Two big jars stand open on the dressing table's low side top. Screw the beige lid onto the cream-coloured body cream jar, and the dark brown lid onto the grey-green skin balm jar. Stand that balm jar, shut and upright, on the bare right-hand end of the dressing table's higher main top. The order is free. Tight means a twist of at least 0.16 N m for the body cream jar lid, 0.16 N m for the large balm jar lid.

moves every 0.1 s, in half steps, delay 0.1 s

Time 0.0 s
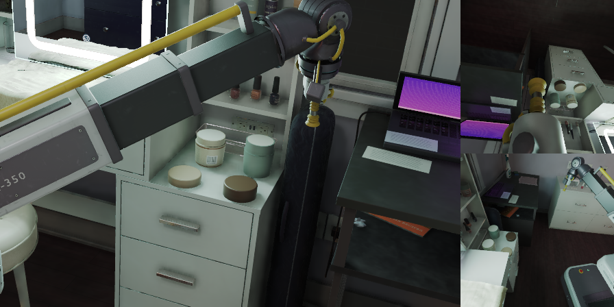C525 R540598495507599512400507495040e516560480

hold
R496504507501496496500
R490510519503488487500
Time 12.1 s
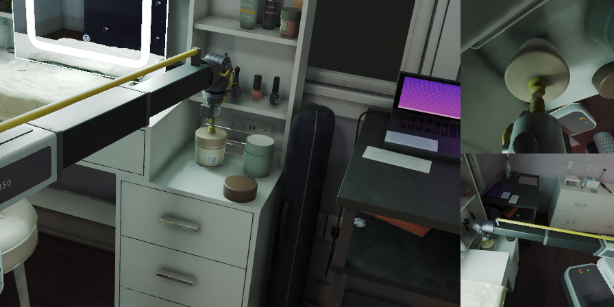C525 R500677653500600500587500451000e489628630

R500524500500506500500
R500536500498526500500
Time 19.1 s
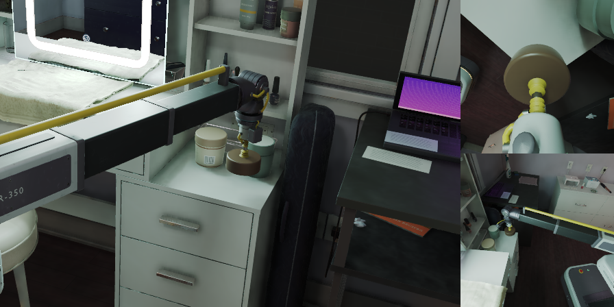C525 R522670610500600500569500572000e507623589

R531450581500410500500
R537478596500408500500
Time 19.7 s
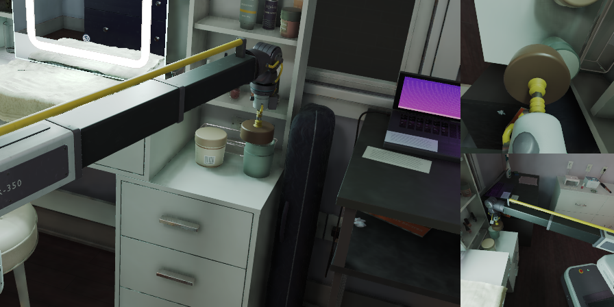C525 R532660636500600500481500598000e518612615

R507500521500476500500
hold
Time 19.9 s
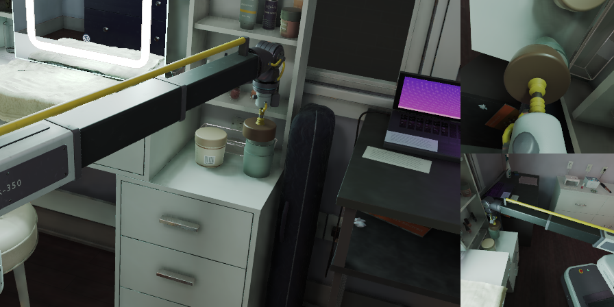C525 R533660638500600500471500596000e519613618

hold
R502500500500500500500
R502500500
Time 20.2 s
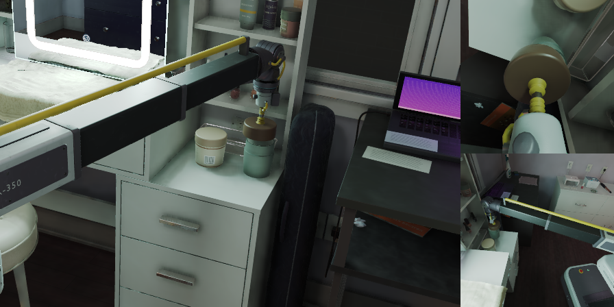C525 R533660638500600500470500595000e519612618

hold
R501502506
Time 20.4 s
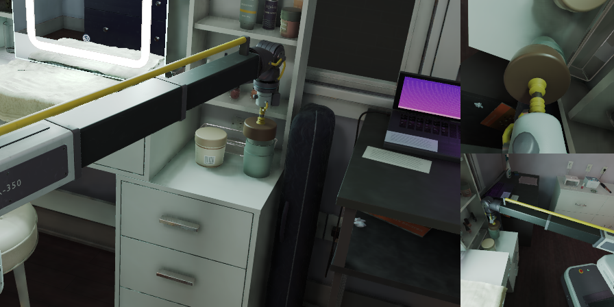C525 R533660638500600500470500595000e519612618

R506506517
R510516522
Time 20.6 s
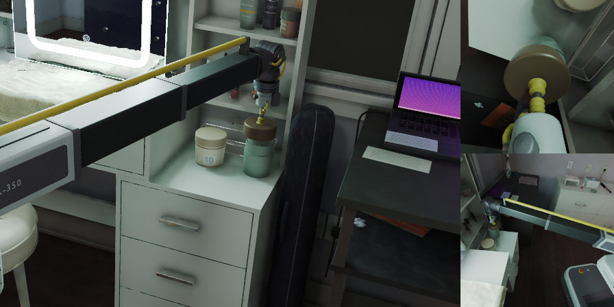C525 R533660639500600500470500595000e519613618

R510528522
R506534515
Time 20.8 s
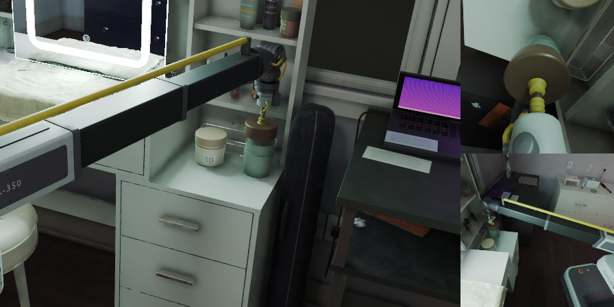C525 R534663641500600500470500595000e521615621

R502534508
R500532502
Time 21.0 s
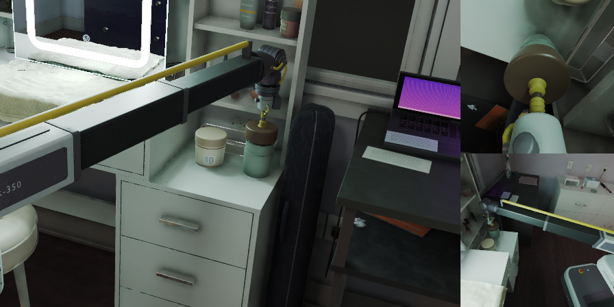C525 R535666643500600500470500595000e521618622

R500532500
R500530500
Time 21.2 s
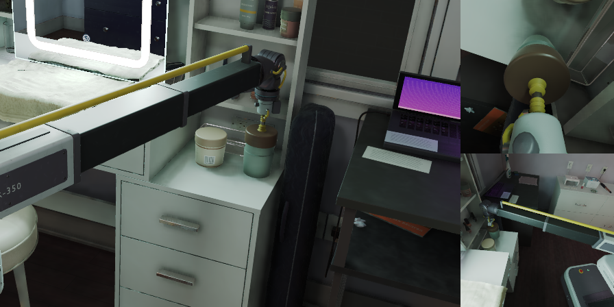C525 R535669643500600500470500595000e521620622

R500526500
R500522500500508500500
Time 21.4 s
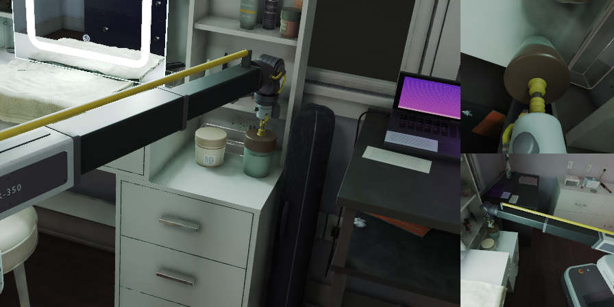C525 R535672643500600500470500595000e521623622

R500520500500524500500
R500524500500538500500
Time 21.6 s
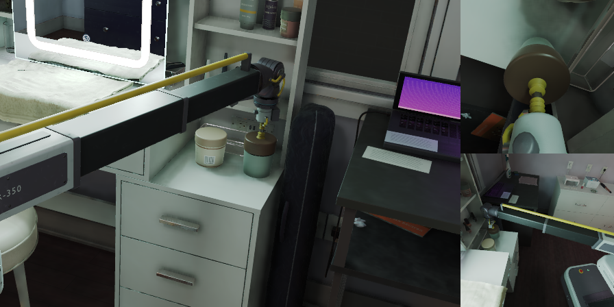C525 R535673643500600500474500597000e521625622

R500528500500542500500
R500528500500552500500
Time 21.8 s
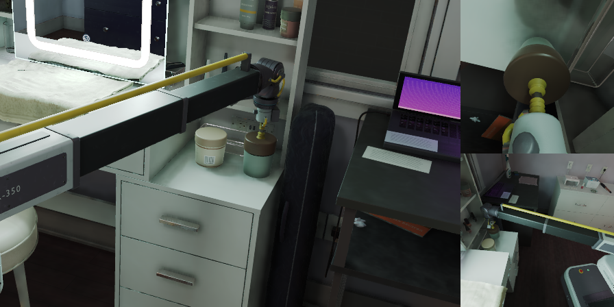C525 R535674643500600500484500599000e521625622

R500526500500568500500
R500524500500588502500
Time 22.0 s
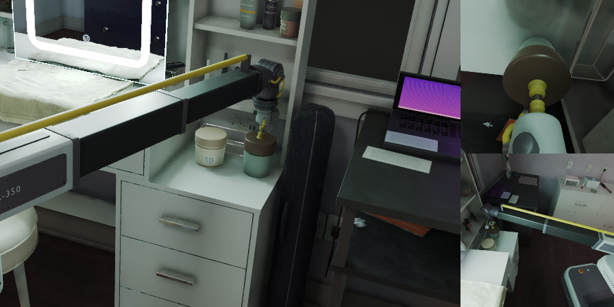C525 R535674643501600501506499600000e521626622

R500522500500600502500
R500522500499608502500
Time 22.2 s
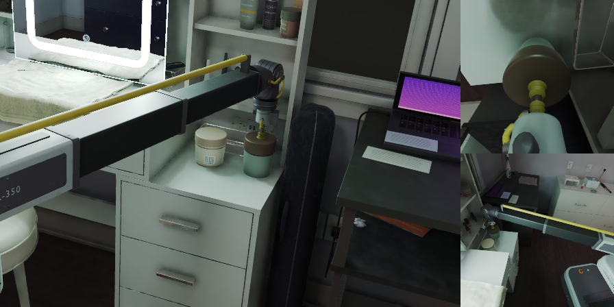C525 R535675643501600501528499596000e521626622

R500520500499610502500
R500520500500610500500
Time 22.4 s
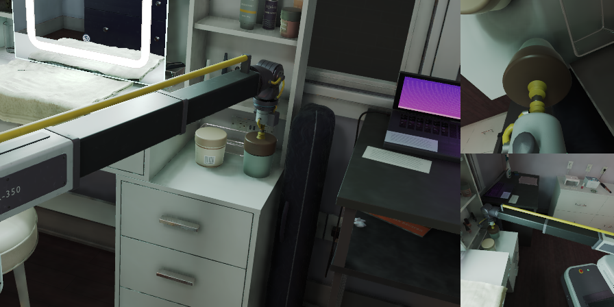C525 R535675643500600501561499579000e521626622

R500520500500610500500
R500520500500610502500
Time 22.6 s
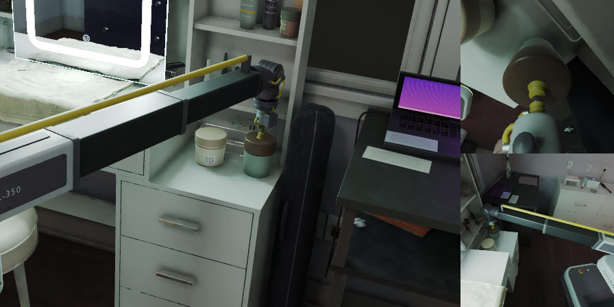C525 R535675643501600500590499543000e521626622

R500518500500610502500
R500518500500610500500
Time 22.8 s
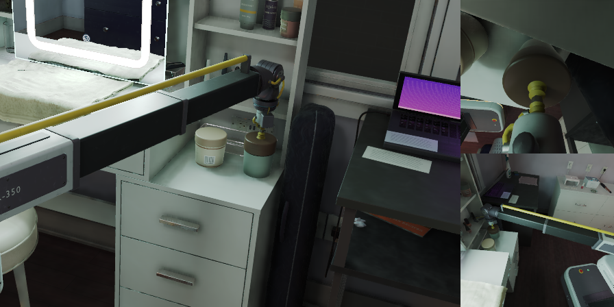C525 R535675643500600501600500507000e521626622

R500518500500610500500
R500518500500612502500
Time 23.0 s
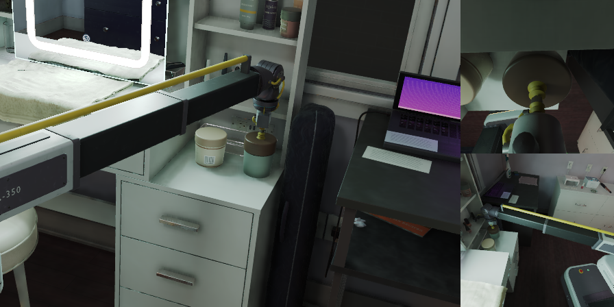C525 R535675643501600500595500470000e521626622

R500516500500612502500
R500516500500610502500
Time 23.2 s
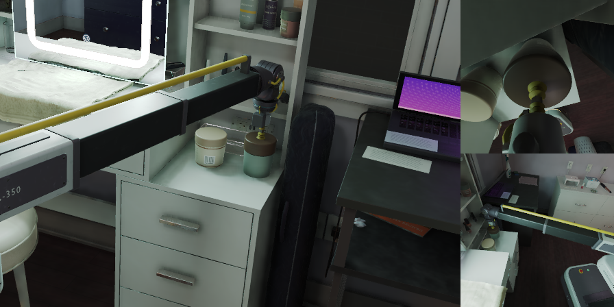C525 R535675643500600501583500444000e521626622

R500516500500610500500
R500516500500610500500
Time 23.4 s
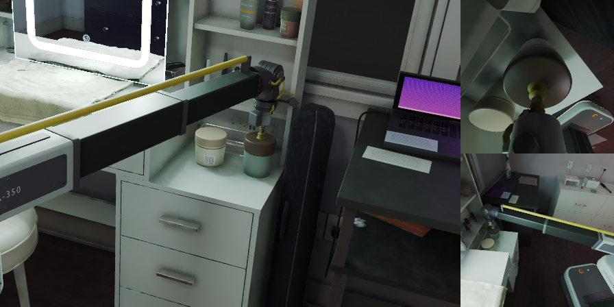C525 R535675643500600501548500412000e521626622

R500516500500610500500
R500516500500610502500
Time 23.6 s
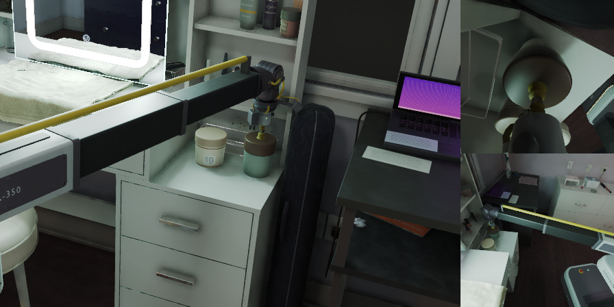C525 R535675643500600500513500401000e521626622

R500514500500610502500
R500514500500600500530
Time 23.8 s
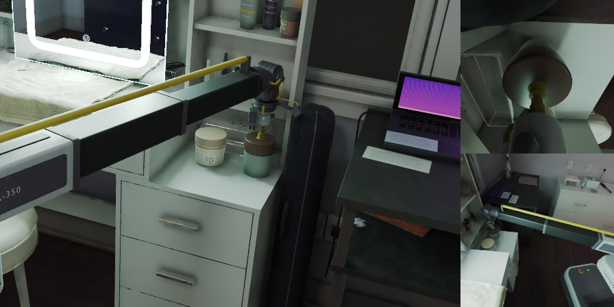C525 R535676643500600501485501401000e521627622

R500514500498580500500
R500514500500550500500
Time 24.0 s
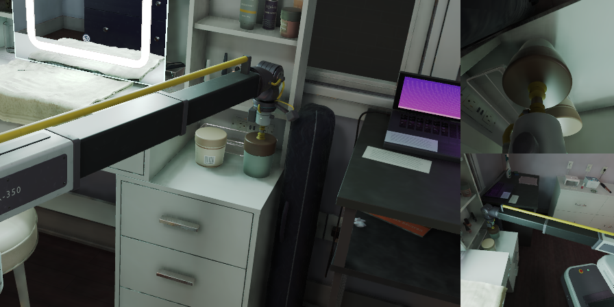C525 R535676643500600500445501416000e521627622

R500514500500524500500
hold
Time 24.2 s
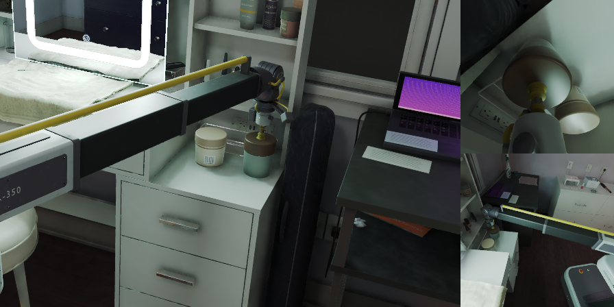C525 R535676643500600501434501425040e521627622

hold
hold
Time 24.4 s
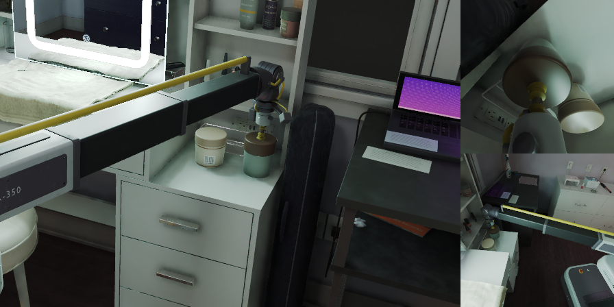C525 R535676643501600500433501426040e521627622

hold
R500504500
R500496500
R500488500
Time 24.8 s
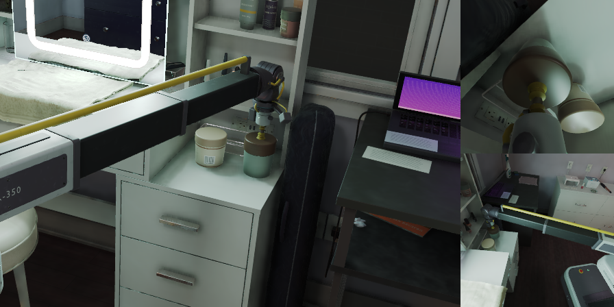C525 R535676643501600500433501426040e521627622

R500484500500498500500
R500486500500484500500
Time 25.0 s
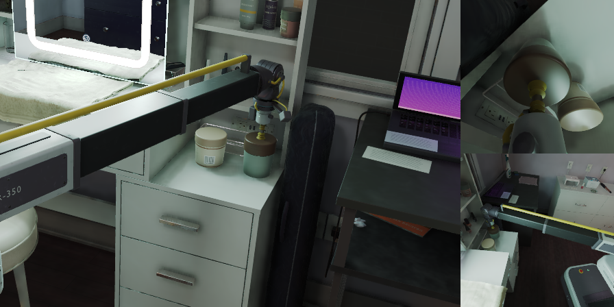C525 R535674643500600500433501426040e521624622

R500490500500464500500
R500494500500434500500
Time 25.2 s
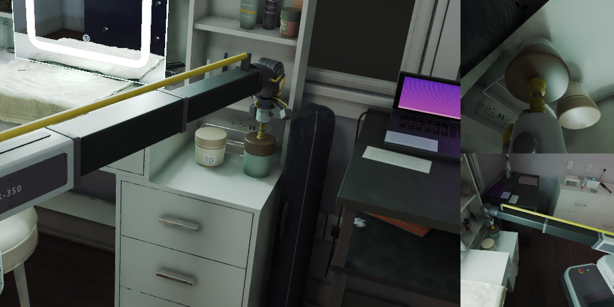C525 R535673643500600500436501424040e521624622

R500498500500406500500
R500498498500392500500
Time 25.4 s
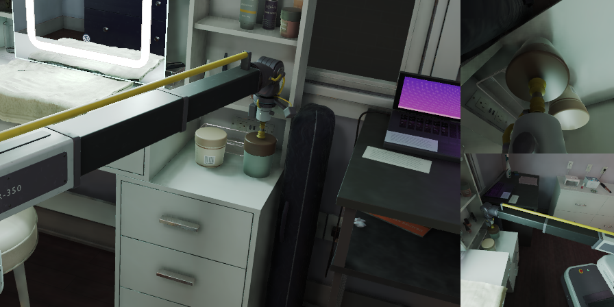C525 R535672643500600500452501412040e521623622

R500500498498388500500
R500500500498388500500
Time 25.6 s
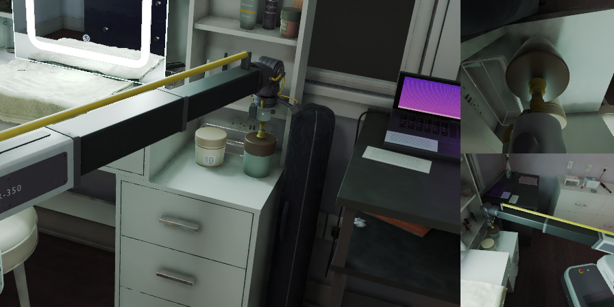C525 R535672643500600501488501401040e521623622

R500500502500388500500
R500500500500388500500
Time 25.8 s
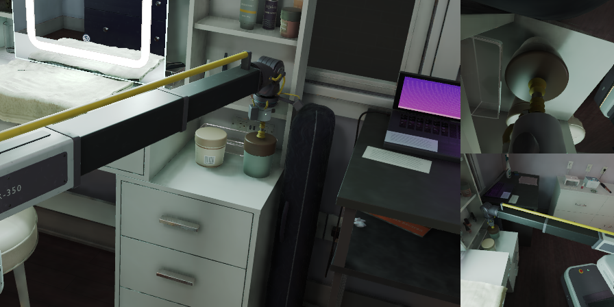C525 R535672643500600500526500403040e521623622

R500500498500388500500
R500500500500388500500
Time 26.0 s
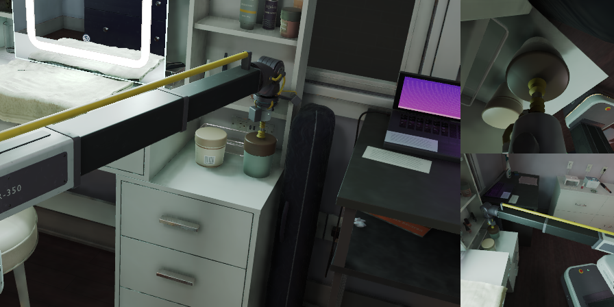C525 R535672643500600500568500426040e521623622

R500500500500386500500
R500500500500402500460
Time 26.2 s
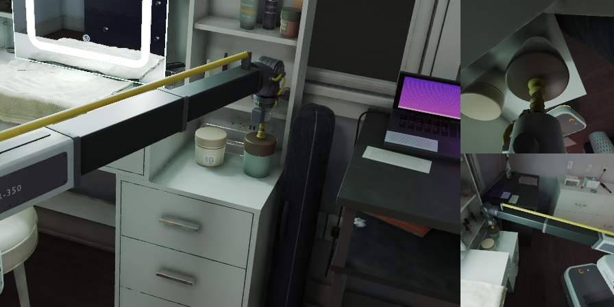C525 R535672643500600500586500449040e521623622

R500504500500426500500
R500512500500456500500
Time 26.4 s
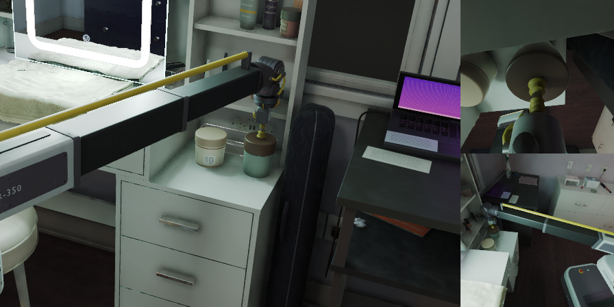C525 R535672643500600500599500489040e521624622

R500520500
R500524500500504500500
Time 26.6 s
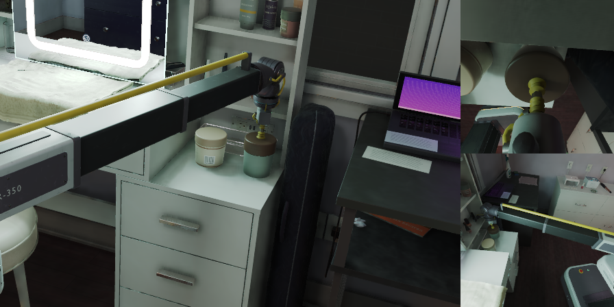C525 R535674643500600500600500502000e521625622

R500534500500526500500
R500538500500552500500
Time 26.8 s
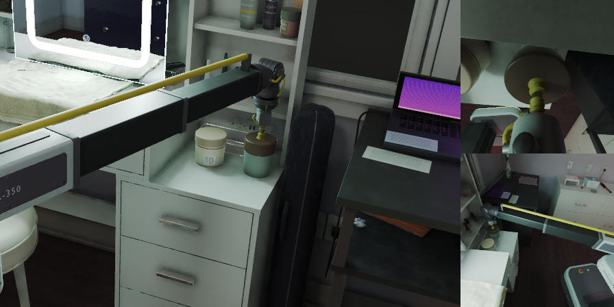C525 R535674643500600500600500501000e521625622

R500534500500578500500
R500528500498596500500
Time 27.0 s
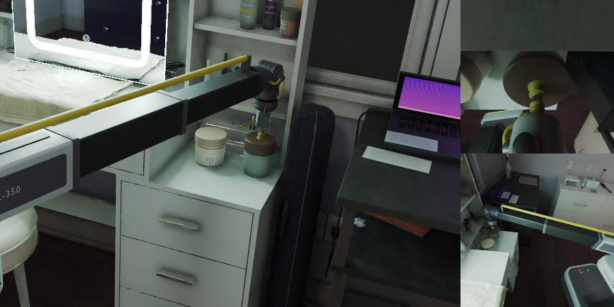C525 R535676643500600501598500479000e521627622

R500526500499606502500
R500524500500608502500
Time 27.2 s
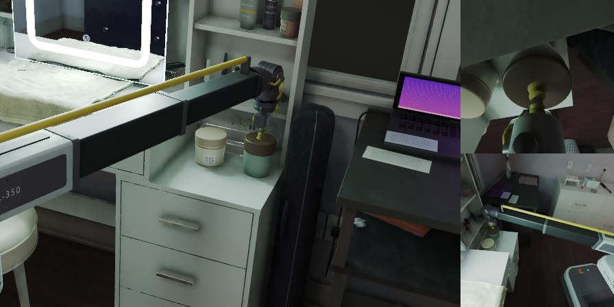C525 R535676643501600501590500456000e521627622

R500524500500608500500
R500522500498608500500
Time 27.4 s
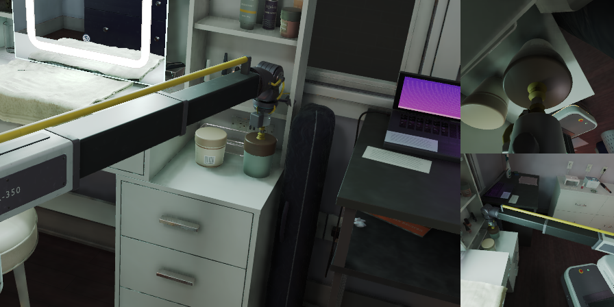C525 R535676643500600501561500421000e521627622

R500522500499606502500
R500522500500606502500
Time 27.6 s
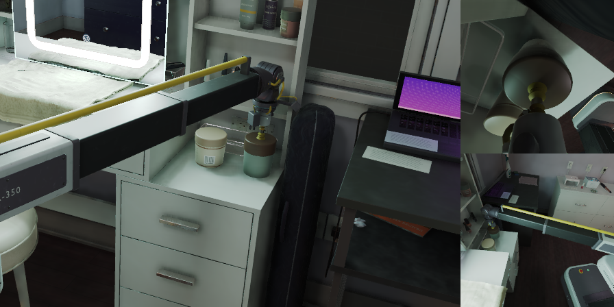C525 R535676643500600500529500404000e521627622

R500522500500608500500
R500524500500594500500
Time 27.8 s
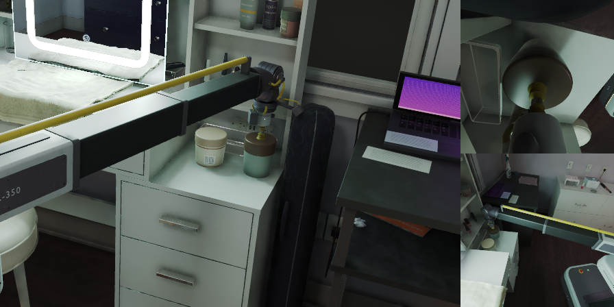C525 R535676643500600500503500400000e521627622

R500528500500572502500
R500532500500554502500
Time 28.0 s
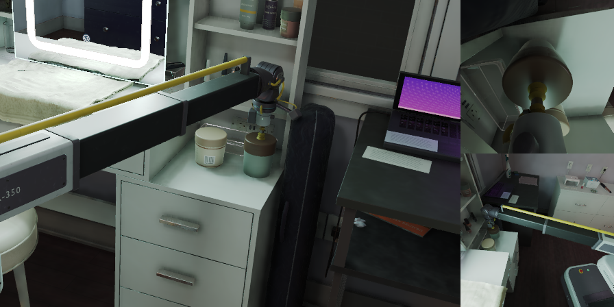C525 R535676643501600500470500405000e521627622

R500534500498548500500
R500534500498542500500
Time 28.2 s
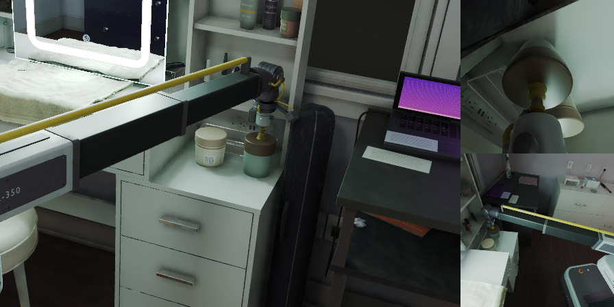C525 R535676643500600501453501412000e521627622

R500534500500536500500
R500534500500526502500
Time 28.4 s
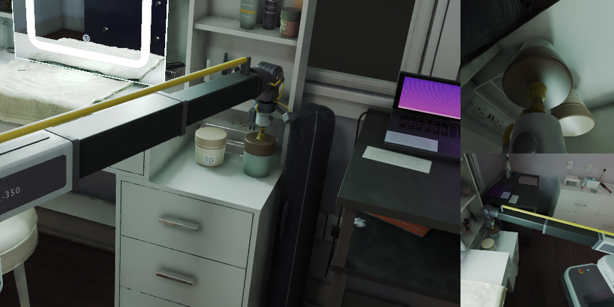C525 R535676643501600500439501421000e521628622

hold
hold
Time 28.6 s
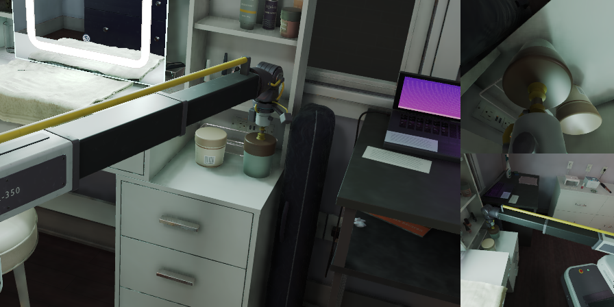C525 R535676643501600501434501425000e521628622

hold
R500520502
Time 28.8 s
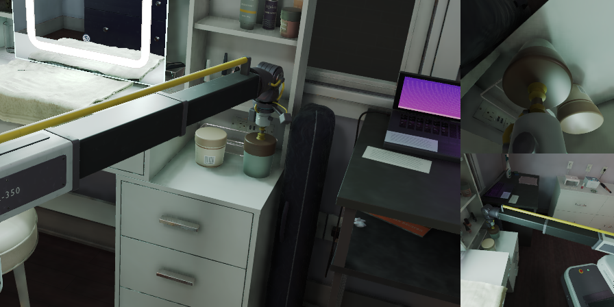C525 R535676643500600501434501425000e521628622

R500506502
R500492500
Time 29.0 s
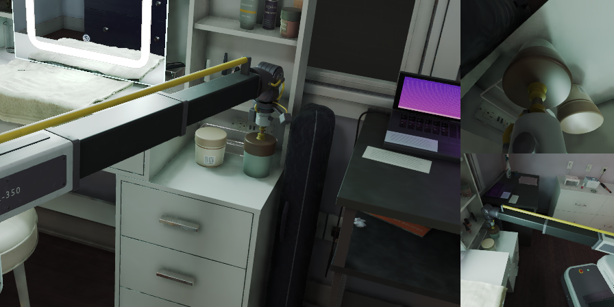C525 R535676643500600500433500426000e521627622

R500476500
R500448500500498500500
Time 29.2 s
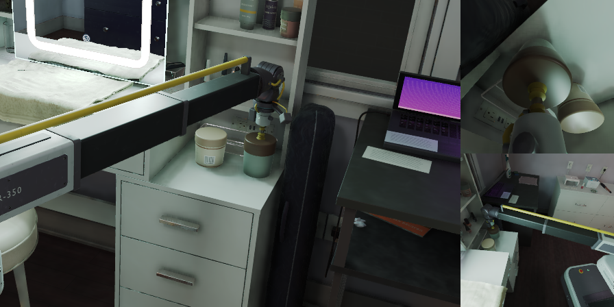C525 R535675643500600500433500426000e521625622

R496426499500496500500
R485410500500496500500
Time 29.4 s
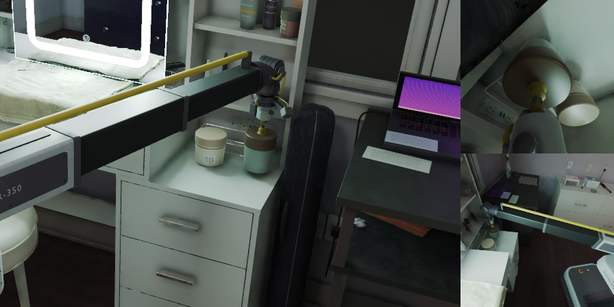C525 R535670643500600500434500425000e521623622

R473400499500494500500
R452404500500492500500
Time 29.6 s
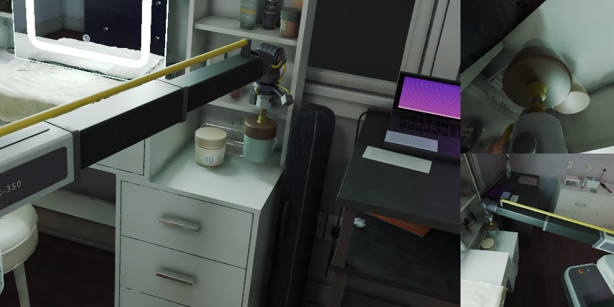C525 R532658643500600500435500424000e519611622

R434416500500492500500
R419432500500494500500
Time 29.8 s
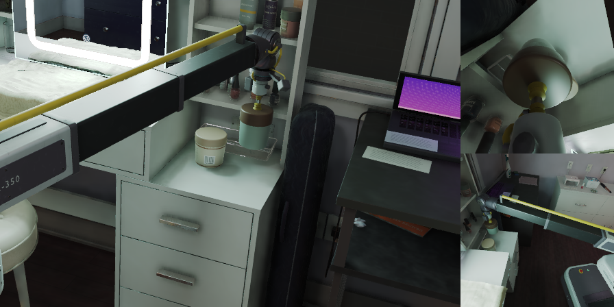C525 R526650643500600500437500422000e513603622

R413442497500494500500
R409448498500494500500
